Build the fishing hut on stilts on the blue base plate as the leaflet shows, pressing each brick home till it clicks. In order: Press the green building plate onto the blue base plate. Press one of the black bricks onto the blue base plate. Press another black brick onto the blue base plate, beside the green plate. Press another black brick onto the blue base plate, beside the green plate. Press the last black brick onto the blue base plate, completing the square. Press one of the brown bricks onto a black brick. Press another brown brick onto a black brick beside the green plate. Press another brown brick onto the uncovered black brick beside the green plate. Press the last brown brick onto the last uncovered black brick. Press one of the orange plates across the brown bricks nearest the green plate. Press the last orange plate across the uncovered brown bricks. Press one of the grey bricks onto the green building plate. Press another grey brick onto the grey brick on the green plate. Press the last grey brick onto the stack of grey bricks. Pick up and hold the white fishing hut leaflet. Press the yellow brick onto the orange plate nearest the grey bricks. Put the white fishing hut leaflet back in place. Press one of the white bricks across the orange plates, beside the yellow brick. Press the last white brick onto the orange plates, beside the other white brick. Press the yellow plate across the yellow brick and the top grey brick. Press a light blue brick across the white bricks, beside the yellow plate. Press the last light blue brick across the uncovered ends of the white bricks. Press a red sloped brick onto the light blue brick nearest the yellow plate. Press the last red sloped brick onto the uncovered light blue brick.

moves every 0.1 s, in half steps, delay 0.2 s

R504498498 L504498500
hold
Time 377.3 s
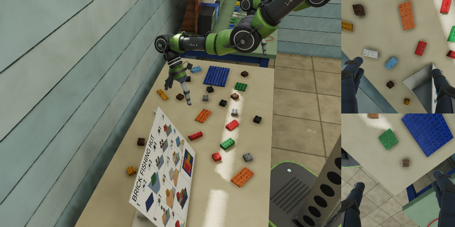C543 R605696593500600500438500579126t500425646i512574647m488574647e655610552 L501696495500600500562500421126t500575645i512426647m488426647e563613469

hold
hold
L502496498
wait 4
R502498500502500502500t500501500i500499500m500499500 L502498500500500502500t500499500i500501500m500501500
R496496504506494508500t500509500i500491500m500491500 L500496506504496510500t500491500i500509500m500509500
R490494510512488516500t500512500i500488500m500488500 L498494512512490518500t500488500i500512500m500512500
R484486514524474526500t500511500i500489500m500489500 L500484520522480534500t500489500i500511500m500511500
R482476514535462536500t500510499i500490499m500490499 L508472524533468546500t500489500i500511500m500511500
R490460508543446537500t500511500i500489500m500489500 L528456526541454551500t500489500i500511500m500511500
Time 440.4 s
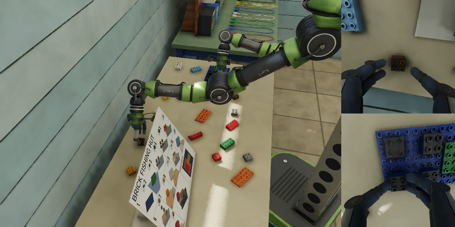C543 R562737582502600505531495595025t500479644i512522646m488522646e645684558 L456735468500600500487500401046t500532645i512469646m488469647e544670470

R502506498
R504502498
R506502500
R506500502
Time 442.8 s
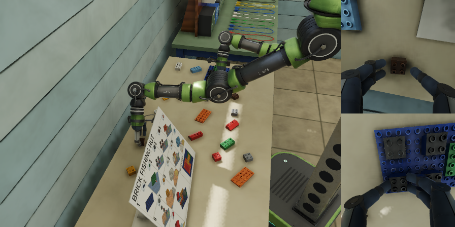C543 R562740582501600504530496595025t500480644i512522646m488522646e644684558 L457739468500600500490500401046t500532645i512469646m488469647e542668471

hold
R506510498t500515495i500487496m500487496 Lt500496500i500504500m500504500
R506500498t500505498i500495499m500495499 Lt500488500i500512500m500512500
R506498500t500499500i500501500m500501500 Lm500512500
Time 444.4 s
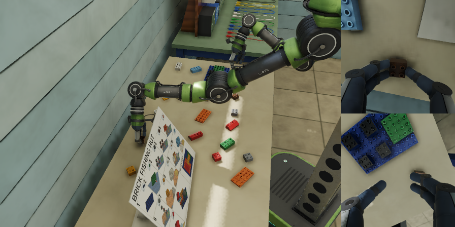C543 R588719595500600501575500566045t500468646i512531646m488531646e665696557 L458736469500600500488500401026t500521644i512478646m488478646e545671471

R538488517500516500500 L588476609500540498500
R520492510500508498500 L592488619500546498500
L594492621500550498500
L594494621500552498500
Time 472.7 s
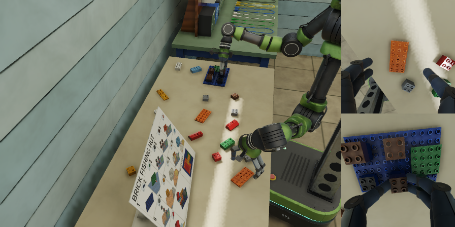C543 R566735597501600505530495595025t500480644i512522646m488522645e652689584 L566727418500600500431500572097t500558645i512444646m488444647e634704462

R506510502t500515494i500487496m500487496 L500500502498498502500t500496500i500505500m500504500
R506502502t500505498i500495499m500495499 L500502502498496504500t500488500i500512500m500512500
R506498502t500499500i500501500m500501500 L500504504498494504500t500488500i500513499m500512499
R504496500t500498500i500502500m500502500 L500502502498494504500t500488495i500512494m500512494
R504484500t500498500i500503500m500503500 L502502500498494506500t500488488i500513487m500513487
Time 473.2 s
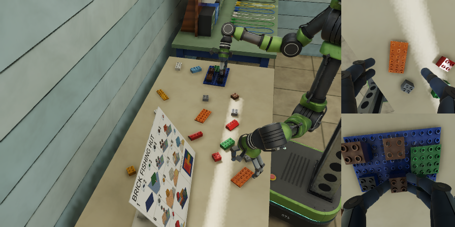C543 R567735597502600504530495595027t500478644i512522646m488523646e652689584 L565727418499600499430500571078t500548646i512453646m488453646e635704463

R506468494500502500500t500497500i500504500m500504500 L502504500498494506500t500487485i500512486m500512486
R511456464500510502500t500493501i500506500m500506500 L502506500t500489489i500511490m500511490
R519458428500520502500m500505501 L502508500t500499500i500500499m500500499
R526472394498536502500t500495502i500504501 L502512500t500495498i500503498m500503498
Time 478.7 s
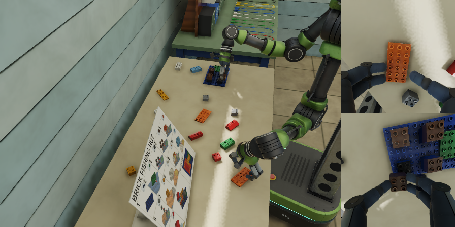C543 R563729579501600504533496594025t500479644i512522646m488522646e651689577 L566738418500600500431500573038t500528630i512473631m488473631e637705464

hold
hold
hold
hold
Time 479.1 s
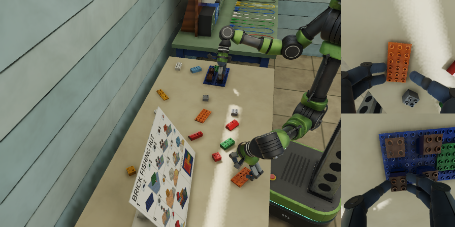C543 R562733582501600505529495596025t500479644i512522646m488522646e651689578 L566738418500600500431500573038t500528630i512473631m488473631e637705464

R502502502498500500500
R502506502496500500500
R502506504
R502506504
hold
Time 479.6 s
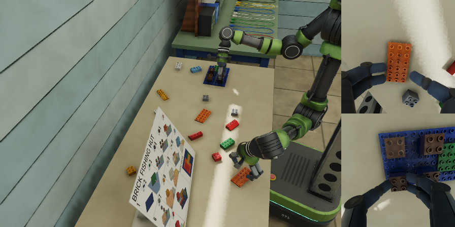C543 R562734582501600503529496596025t500479644i512522646m488522646e651689578 L566738418500600500431500573038t500528630i512473631m488473631e637705464

R500502500
R500502498
R502502496
R506502496t500519492m500481493
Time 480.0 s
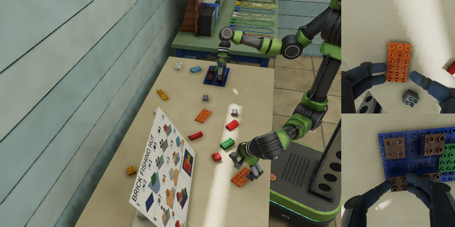C543 R562734582501600503529496596025t500479644i512522646m488522646e650688578 L566738418500600500431500573038t500528630i512473631m488473631e637705464

R508502498
R508502500
R508502502
R504504504 L502498500
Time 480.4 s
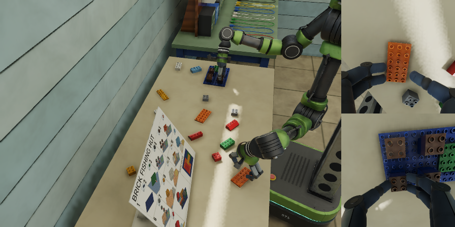C543 R562734581501600503529496596025t500479644i512522646m488522646e651689578 L566738418500600500431500573038t500528630i512473631m488473631e637705464

R502506502
R500510502
R502518500
R502522500
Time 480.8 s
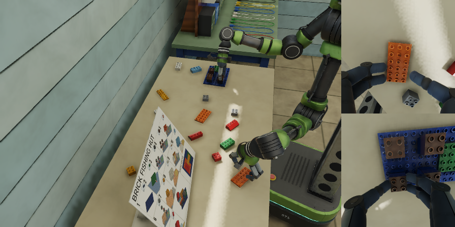C543 R562734582501600503529497596025t500479644i512522646m488522646e651689578 L566738418500600500431500573038t500528630i512473631m488473631e637705464

R502522500
R502520502
Rt500521492m500483495
hold
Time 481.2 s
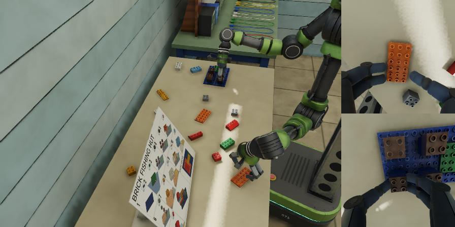C543 R562735582501600503529496596025t500479643i512522646m488522645e651688578 L566738418500600500431500573038t500528630i512473631m488473631e636705464

hold
L500512502
L500526500
L502534502500502500500
L502530500
L500522502
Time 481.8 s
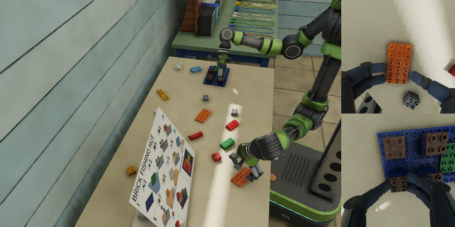C543 R562735582501600504529496596025t500479643i512522646m488522646e651689578 L566741418500600500431500573038t500528630i512473631m488473631e637705465

L500514502
hold
L500502502
hold
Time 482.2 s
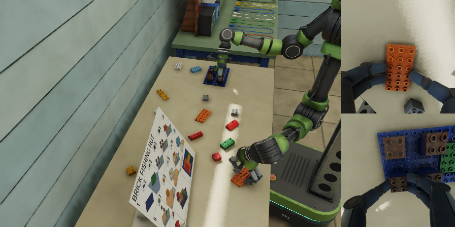C543 R562735582501600504529496596025t500479643i512522646m488522646e651689578 L566745418500600500432500573038t500528630i512473631m488473631e637705465

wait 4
L498498502
hold
hold
hold
R502508502t500516495i500486496m500487497 L500502502t500495500i500504500m500504500
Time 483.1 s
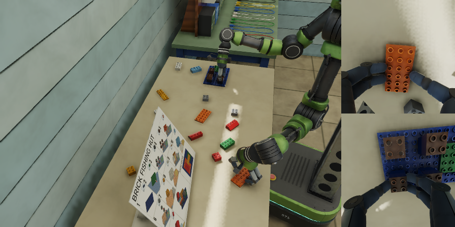C543 R562735582501600504529496596025t500479643i512522646m488522646e651689578 L566745418500600500432500573038t500528630i512473631m488473631e637705465

R502500502t500505499i500495499m500495499 L500504502i500505500m500505500
R502498502t500499500i500501500m500501500 L500504502t500495500i500505500m500505500
R502494500t500498500i500502500m500502500 Lt500499499i500501500m500501500
R502484500t500498500i500503500m500503500 Lt500496498i500502499m500502499
R506468500500502500500t500497500i500504500m500504500 Li500503499m500503499
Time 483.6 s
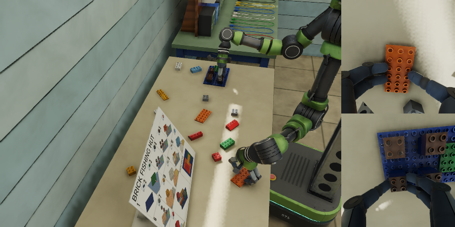C543 R562735582501600503529496596028t500477644i512523646m488523646e651689578 L565745418500600500432500573033t500525630i512475631m488475631e637705465

R530450506500512500500t500493500i500506500m500506500 L502496502
R560440511500526502500t500494501 L502488502
R596446519500546502500t500495501i500504500 L502472502500500500500
R622456524498562502500m500502500 L504458508t500495498i500504499
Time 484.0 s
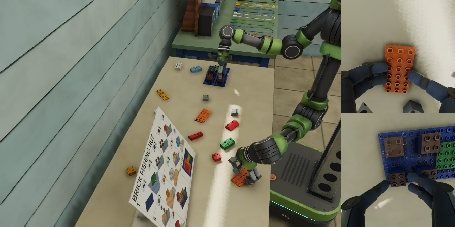C543 R565729582501600503533496594039t500472644i512528646m488528646e654691578 L565745418500600500432500573033t500525630i512475631m488475630e637705465

R636470526498576502500 L503450544500504500500
R640476526498582502500 L499450584500510500500t500494497i500505498m500504498
R642480526498586502500 L498462622500516500500
R640480526498586502500 L496476640500520500500t500493497i500506498m500505498
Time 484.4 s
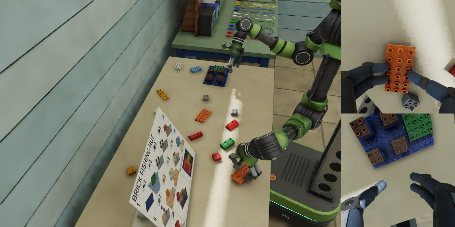C543 R586721586500600502566498575044t500469645i512531646m488530646e676701575 L565738422500600500433500574033t500525630i512475631m488475631e639705467

R632482524498578500500 L498486650500522500500
R618484520498568500500 L498490652500524500500
R600486519500554500500 L498492652502524500500
R582490515500542500500 L496492652502526500500
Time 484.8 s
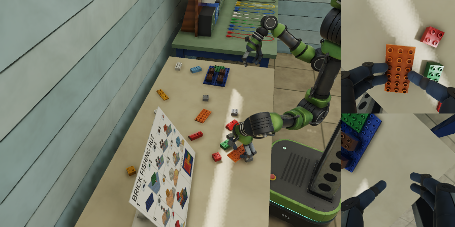C543 R610718591500600500594500533045t500469645i512531646m488531646e698705568 L564734447500600499442501582033t500525629i512475631m488475630e647705474

R558494511500528498500 L496492652502526500500
R540496507500516498500 L496492652502528500500
L496492652502528500500
L494490652502528502500
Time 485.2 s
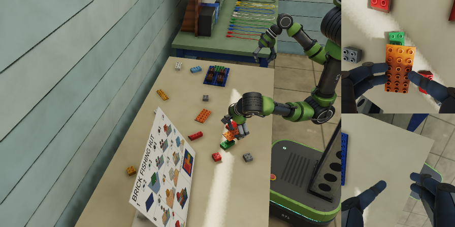C543 R623716593499600500600501509045t500469645i512531646m488531646e708705564 L563732474500600498456502590033t500525629i512475631m488475630e651705474

L494490652502528502500
R502500500 L496492654502530500500
L496492654502530500500
L496492654502530500500
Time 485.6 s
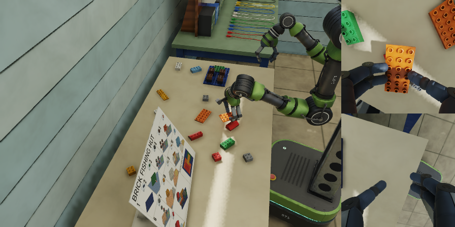C543 R625716594500600500600500508045t500469645i512531646m488531646e709705564 L562731501500600497472502596033t500525629i512475631m488475630e645705472

L496490652502530500500
L494490652502530500500
L494490652502528500500
L494490654502528500500
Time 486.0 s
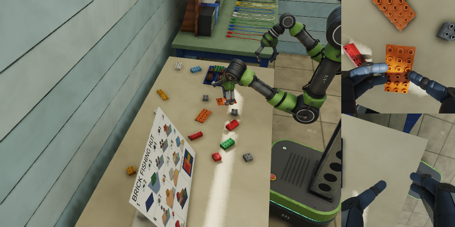C543 R625716594500600500600500508045t500469645i512531646m488531646e709705564 L561729529500600497491503600033t500525629i512475631m488475630e634705478

L494490654502526500500
L494490654502526500500
L496490652502526500500
L496490652502524500500
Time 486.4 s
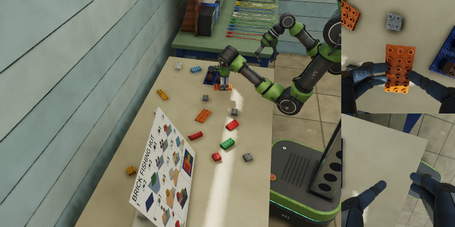C543 R625716594500600500600500508045t500469645i512531646m488531646e709705564 L560728556499600497508503600033t500525629i512475631m488475630e622700492

L496492646502522500500
L494494636502520500500
L496504616502516500500
L495514590502512500500
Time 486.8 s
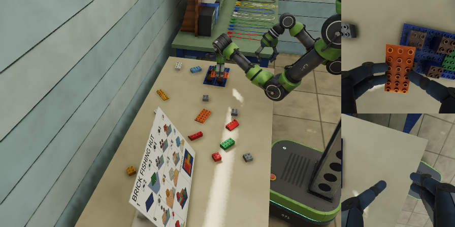C543 R625716594500600500600500508045t500469645i512531646m488531646e709705563 L559727582499600497522503597033t500525629i512475631m488475630e612692508

L497524554
L498526524
L498520504
hold
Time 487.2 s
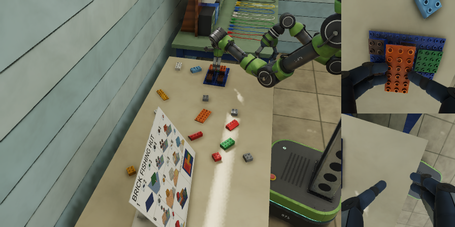C543 R625716594500600500600500508045t500469645i512531646m488531646e709705563 L559730597500600497529503596033t500525629i512475631m488475630e609686516

L500502498
hold
hold
hold
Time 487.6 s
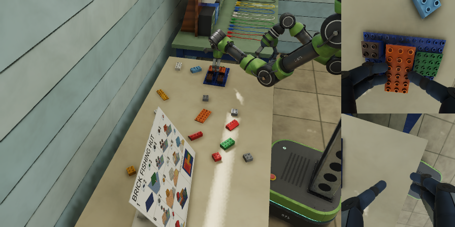C543 R625716594500600500600500508045t500469645i512531646m488531646e709705563 L559732598499600497529503596033t500525629i512475631m488475630e609686516

hold
R500500498 L502498496
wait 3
L502502498
L502506498498502502500
L500508498
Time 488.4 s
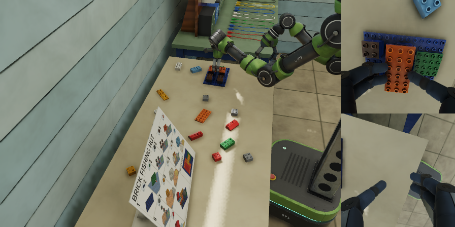C543 R625716594500600500600500508045t500469645i512531646m488531646e709705563 L559732598499600498529503596033t500525629i512475631m488475630e609687516

L500506496
hold
L504502496
L504502498
L506502500
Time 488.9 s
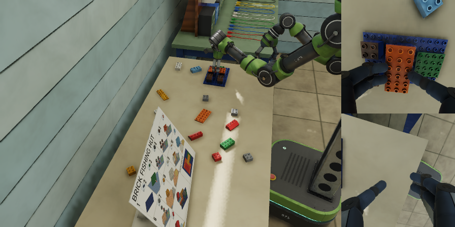C543 R625716594500600500600500508045t500469645i512531646m488531646e709705563 L559733597498600497530503595033t500525629i512475631m488475630e609687516

L502502502
L500502504
L498502502
L498502500
L498504496
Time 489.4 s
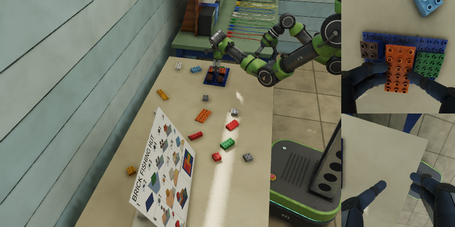C543 R625716594500600500600500508045t500469645i512531646m488531646e709705563 L559733598498600497529504595033t500525629i512475631m488475630e609686516

L500506496
L502516496496500502500
L502526496492500504500i500507497
L502532496492500502500
R500500498500502500500 L502536496i500506498
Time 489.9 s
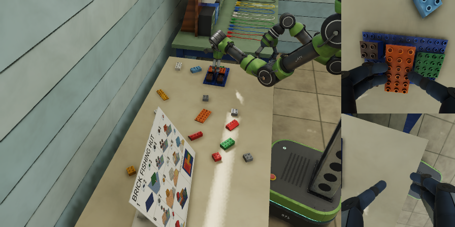C543 R625716594500600500600500508045t500469645i512531646m488531646e709705563 L559733598498600496530504595033t500525629i512475631m488475630e609686517

L502532496
hold
hold
hold
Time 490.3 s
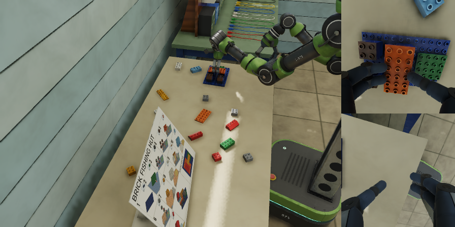C543 R625716594500600500600500507045t500469645i512531646m488531646e709705563 L559735598497600495529506595033t500524627i512473630m488473629e609686518

L502514492500500498500t500497500i500504500m500504500
L502502492504500496500t500500501i500501500m500501500
L502498492t500501500i500499500m500499500
L502496494502500498500i500499500m500499500
hold
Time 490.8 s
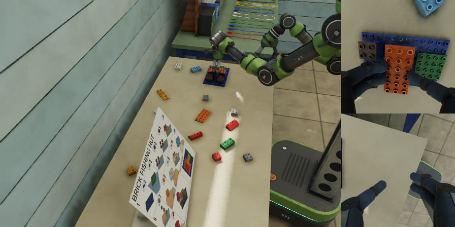C543 R625716594500600500600500507045t500469645i512531646m488531646e709705564 L559734598498600496530504595033t500524628i512474630m488474629e609687516

L502494498m500501500
L502482498t500499499
L498468492502498500500t500500499
L489458464502490500500t500502501m500500501
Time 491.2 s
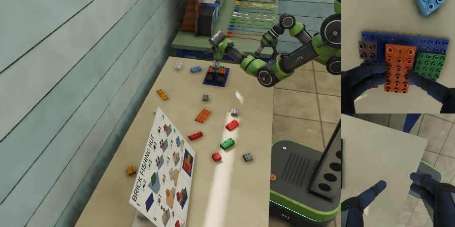C543 R625716594500600500600500507045t500469645i512531646m488531646e709705563 L559734597498600496530504595035t500525627i512473630m488473629e609687516

L479460426502478500500t500503502i500500501
L468474392500464500500m500499501
L462490373500452500500
L458502363500442500500t500501501
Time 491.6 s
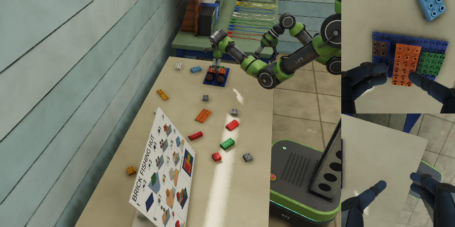C543 R625716594500600500600500507045t500469645i512531646m488531646e709705563 L556727590498600498522503598036t500527628i512473630m488474630e610691509

L458508361502436502500
L458508363502432502500
L458510363502430502500
L458508363500430500500
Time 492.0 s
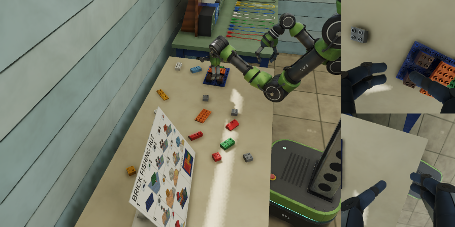C543 R625716594500600500600500507045t500469645i512531646m488531646e709705563 L549728566499600498486501599038t500528629i512473631m488473630e616698495

L458510361500430500500
L458510361500432500500
L458510363500436500500
L460512371500442500500
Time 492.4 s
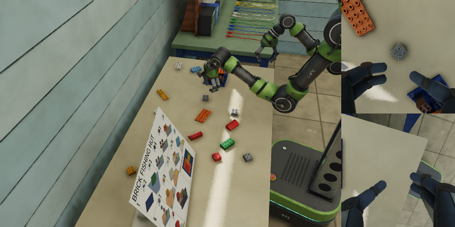C543 R625716594500600500600500507045t500469645i512531646m488531646e709705563 L541729541500600500445500584038t500528629i512473631m488473630e623702485

L464516382500450500500
L471524404498462500500
L479528428498474500500
L487530458498486502500
